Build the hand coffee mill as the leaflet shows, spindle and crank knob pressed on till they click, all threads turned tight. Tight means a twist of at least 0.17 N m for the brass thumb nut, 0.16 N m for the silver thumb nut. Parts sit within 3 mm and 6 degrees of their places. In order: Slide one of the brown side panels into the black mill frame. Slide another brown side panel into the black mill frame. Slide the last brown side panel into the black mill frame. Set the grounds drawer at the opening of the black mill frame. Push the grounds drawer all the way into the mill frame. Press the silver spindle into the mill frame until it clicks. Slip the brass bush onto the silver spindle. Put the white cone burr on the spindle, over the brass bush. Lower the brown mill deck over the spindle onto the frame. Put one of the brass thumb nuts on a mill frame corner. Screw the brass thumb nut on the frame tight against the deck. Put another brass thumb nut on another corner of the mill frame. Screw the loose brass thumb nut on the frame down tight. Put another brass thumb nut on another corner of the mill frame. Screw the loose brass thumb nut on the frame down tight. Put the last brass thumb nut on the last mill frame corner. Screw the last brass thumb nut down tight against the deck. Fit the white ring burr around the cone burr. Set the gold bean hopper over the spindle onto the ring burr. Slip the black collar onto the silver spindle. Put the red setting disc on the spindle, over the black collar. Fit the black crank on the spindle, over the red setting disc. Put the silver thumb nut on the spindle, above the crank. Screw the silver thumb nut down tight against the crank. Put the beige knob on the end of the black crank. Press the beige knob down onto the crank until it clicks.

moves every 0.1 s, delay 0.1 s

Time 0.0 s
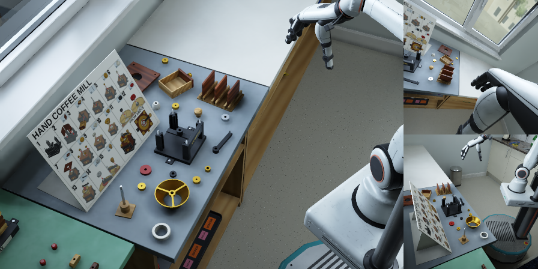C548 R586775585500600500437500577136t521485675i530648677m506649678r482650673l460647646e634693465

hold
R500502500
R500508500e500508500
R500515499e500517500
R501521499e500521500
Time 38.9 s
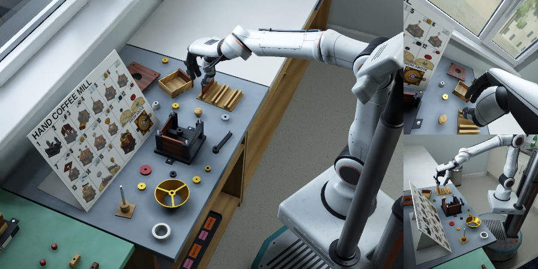C548 R502811596491599509433487573022t521545677i534588678m509588678r486557594l470555584e610720508

R509499520501490501500
R509500519501490501500
R509499518501490501500
R509499519501489501500
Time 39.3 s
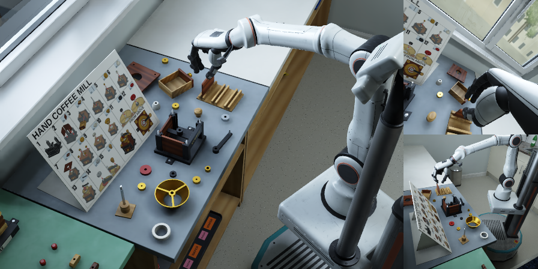C548 R505811605489599509422486561022t521545677i534588678m509588678r486557594l470555584e609720511

R509500520501489501500
R508501518501490501500
R506504513500492501500
R504505508500495500500
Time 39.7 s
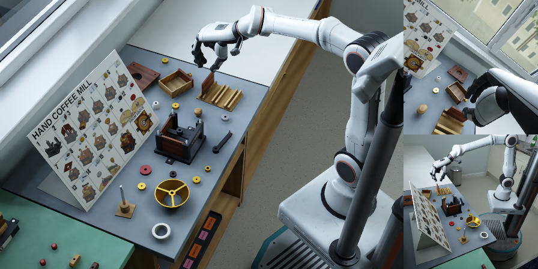C548 R508812613486599508414484549022t521545677i534588678m509588678r486557594l470555584e606721517

R503506503501498500500
R501503500
hold
R501500500
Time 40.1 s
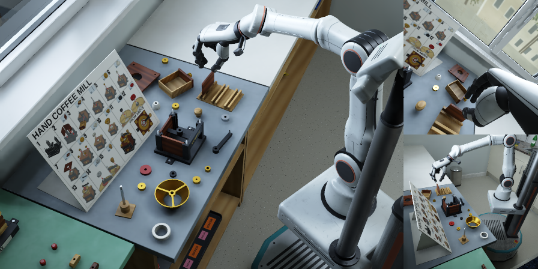C548 R508814614486599508413484547022t521545677i534588678m509588678r486557594l470555584e605722518

hold
R501500499
hold
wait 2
R501504500
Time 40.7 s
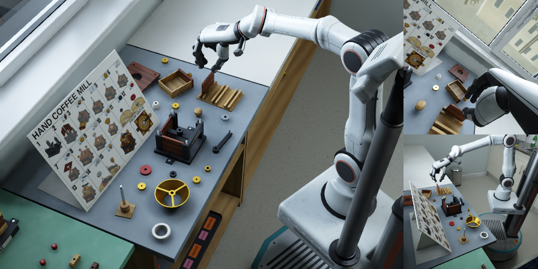C548 R508814614486599508413484547022t521545677i534588678m509588678r486557594l470555584e605722518

R501510499
R501518499499500500500
R500523499499499500500
R500522499
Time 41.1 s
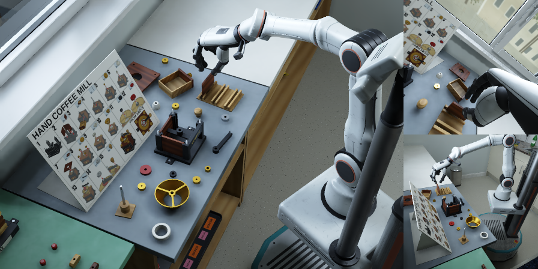C548 R508820613486599507413485547022t521545677i534588678m509588678r486557594l470555584e604722521

R500517499
R501511500
R501507499
R501503499
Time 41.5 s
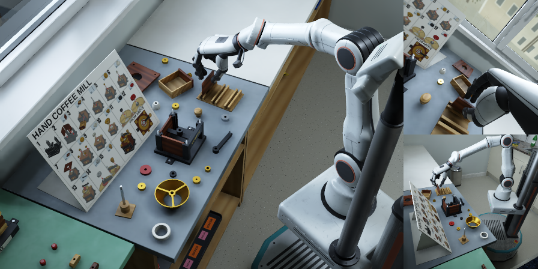C548 R508827613486599507413485547022t521545677i534588678m509588678r486557594l470555584e602723523

hold
hold
Rt500503500i500498500m500497500
Rt500506500i500496500m500495500
Rm500495500
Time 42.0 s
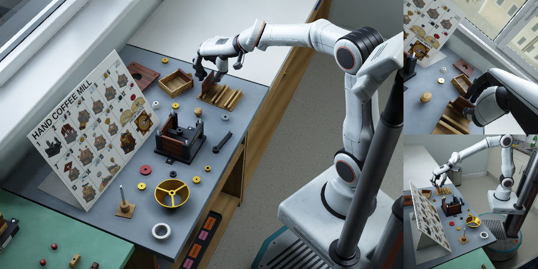C548 R508828613486599507413485547019t521546677i534587678m509587678r486557594l470555584e602723523

Rt500505500i500496500m500495500
Rt500505500i500496500m500495500
Rt500505500i500496500m500495500
Rt500505500i500496500m500495500
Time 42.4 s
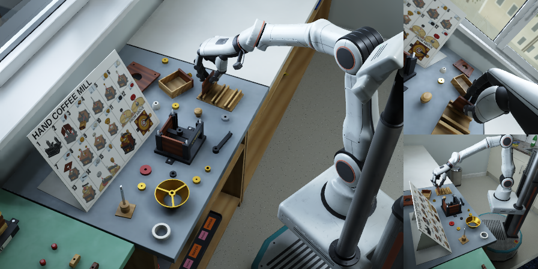C548 R508828613486599507413485547007t522553677i534582678m509580678r486557594l470555584e602723523

Rt500500499i500496500m500499499
Ri500495500m500500499
Rt500505499i499500500m500497499
Rt501511498i499499499m499494499r500500498l500500498
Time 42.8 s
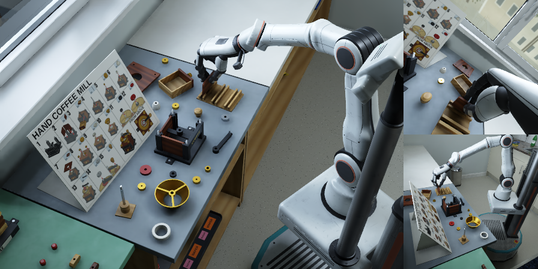C548 R508828613486599507413485547005t521552677i534578678m509579678r486557594l470555584e602723523

Rt501515496i499497498m499493497r500500496l501500496
Rt501514496i499494498m499492497r500500496
Rm500492496r500500496l501501496
Rr500500496l501501496
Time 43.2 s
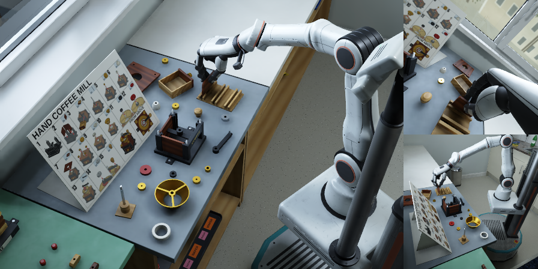C548 R508828613486599507413485547002t521555677i534579678m509578679r486557589l470556580e602723523

Rr500501496
Rr500501496l500501497
R501498500i499495498r500501496l500501497
R503493499
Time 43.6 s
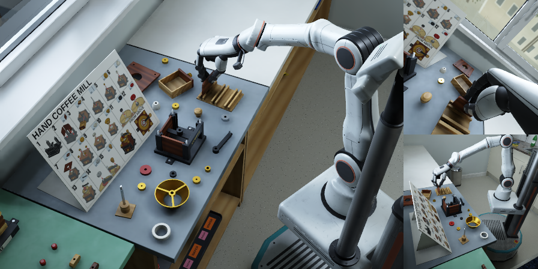C548 R508828613486599507413485547002t521555677i534579678m510578678r486558584l470557576e602723523

R504487497r499501497l500501497
R504484495500502500500
R502483493499504498500r499502498l500501498
R499484490498507497500
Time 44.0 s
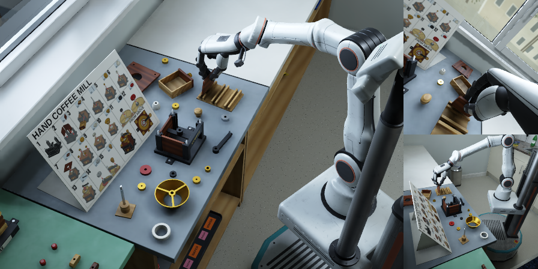C548 R509823612487599507414485548002t522555677i534579678m510578678r486559581l469558573e605722519

R496485489497510496500
R494486488496512495500r500502499l500501500
R494484488496513495500
R494484488497513495500
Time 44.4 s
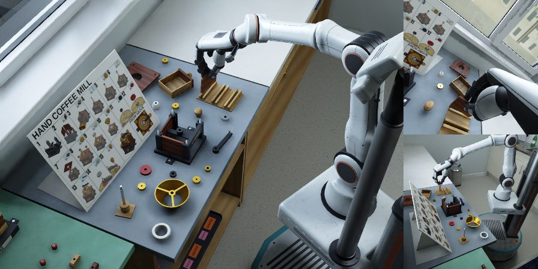C548 R508817607494600503422493562002t522555677i534579678m510578678r486561580l469559572e606721515

R493483486496514495500
R492480485494516495500
R493479484493517495500
R493479484493517495500
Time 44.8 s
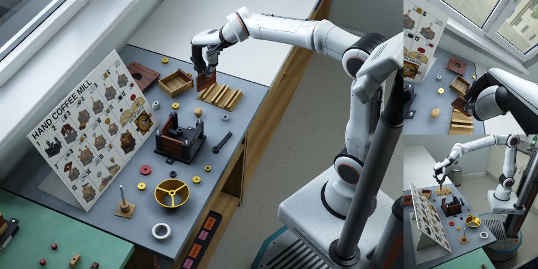C548 R505809600501600497438503578002t522555677i534579678m510578678r486561580l469560572e604721513

R493481483493517495500
R493483483492517495500
R493487483492517496500
R493490483492517496500
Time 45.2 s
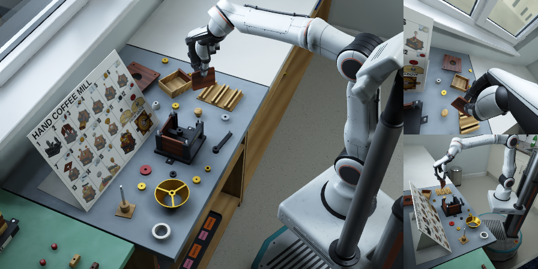C548 R502801593505599485462515591002t522555677i534579678m510578678r486561580l469560572e600722515

R493496483491517497500
R493500483490517498500
R494503483490517498500
R495505483490517499500
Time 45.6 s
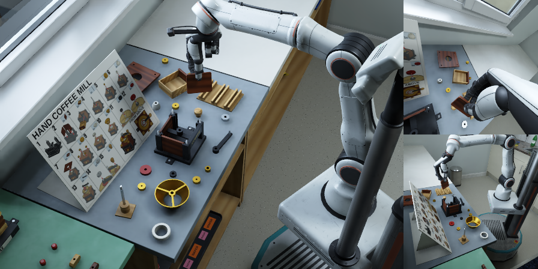C548 R499799585503596472488528595002t522555677i534579678m510578678r486561580l469560572e593724517

R495506483491517500500
R495506483491517500500
R495505483491517501500
R496505483491517502500
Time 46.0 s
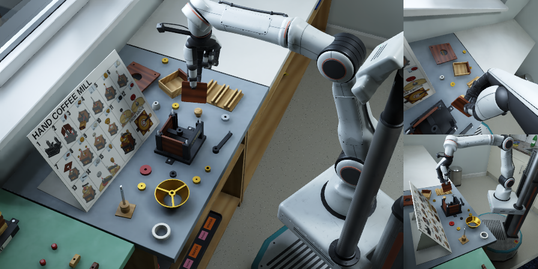C548 R495802577494592461513540591002t522555677i534579678m510578678r486561580l469560572e589725519

R497505484491516502500
R497504486492514502500
R498506489494510502500
R500509493497506501500
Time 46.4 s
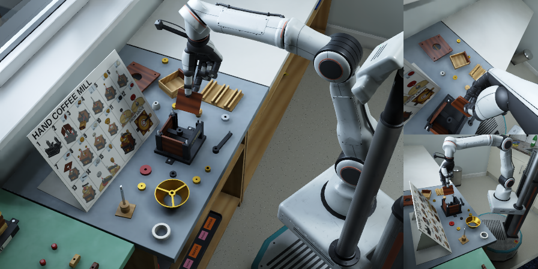C548 R493804570480586453532551580002t522555677i534579678m510578678r486561580l469560572e589725519

R501508497498503500500
R501505499499501500500
R501503500
Rm499492496
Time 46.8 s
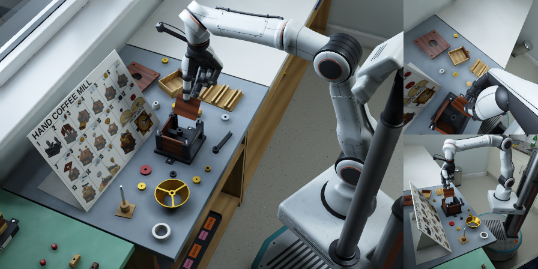C548 R492807568478585452535553577002t522555677i534579678m510578678r486561580l469560572e588726519

hold
hold
hold
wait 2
R504503504500498503500
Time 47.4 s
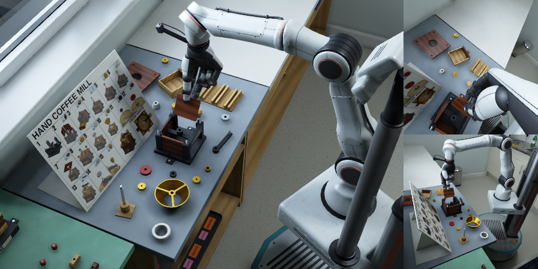C548 R492807568478585452535552577002t522555677i534579678m509577678r486561580l469560572e588726519

R506507507500496504500
R506507507
R504504505500499501500
R503502503
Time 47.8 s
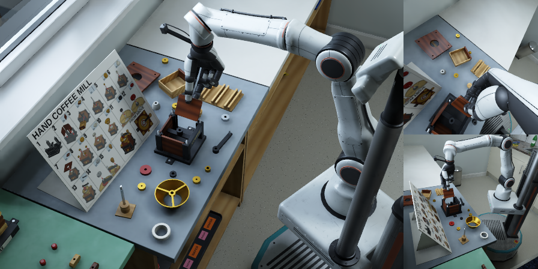C548 R494810571477584451530554579002t522555677i534579678m509577678r486561580l469560572e590725520

R502501502503500499500
R500498497508501496500
R498495491513501494500
R496494488516500493500
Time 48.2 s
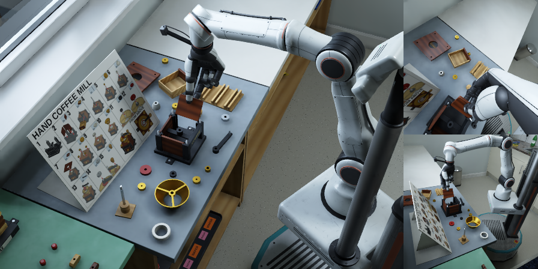C548 R494811571480588458533547582002t522555677i534579678m509578678r486561580l469560572e590725517

R495495487517500492500
R495496487517500492500
R495498487516500492500
R495500487515500492500
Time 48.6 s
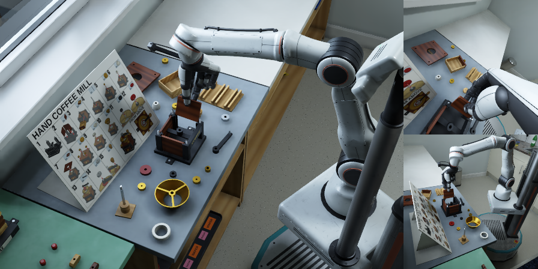C548 R492809567490598482536520591002t522555677i534579678m509578678r486561580l469560572e587725512

R495502487515500493500
R496504490512500495500
R498506493508500496500
R500505496504500497500
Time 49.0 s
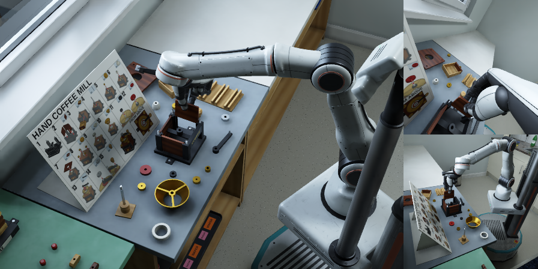C548 R490811563499600503537498593002t522555677i534579678m509578678r486561580l469560572e582727509

hold
R501500500
hold
hold
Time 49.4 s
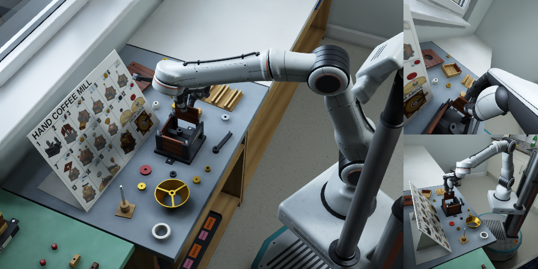C548 R490812563501600505537495593002t522555677i534579678m509577678r486561580l469560572e581727509

R501505500
R501512500
R501519500
R501521500
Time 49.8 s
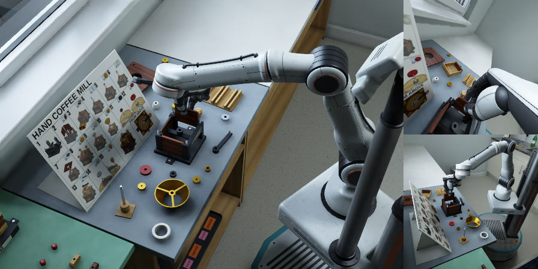C548 R490817562501600505537495593002t522555677i534579678m509578678r486561580l469560572e580728509

R501519500
R501516500
R501511500
R502507500t500510497i499497499m499493497
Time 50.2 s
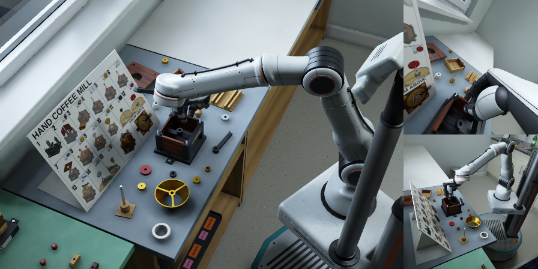C548 R490825562501600505537495593002t522555677i534579678m509577678r486561580l469560572e578729510

R502502500t500503499i500499500m500498499
R501500500t500499500i500501500m500501500
Rt500499500i500501500m500501500
Rt500499500i500502500m500502500
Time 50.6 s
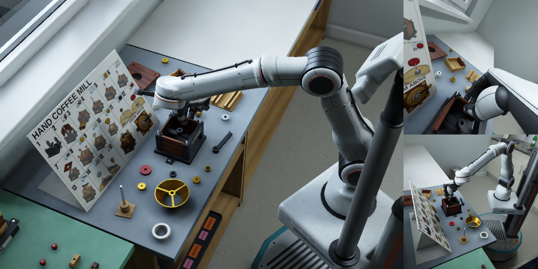C548 R490826562501600505537495593005t522553677i534580678m509579678r486561580l469560572e578729510

Rt500498500i500503500m500502500
Rt500494500i500506500m500506500r500499502l500499502
Rt500492500i500507500m500508500r500500505
Rt500494499i500504500m500506500r500499506l501497507
Rt500498499r500499504l502496506
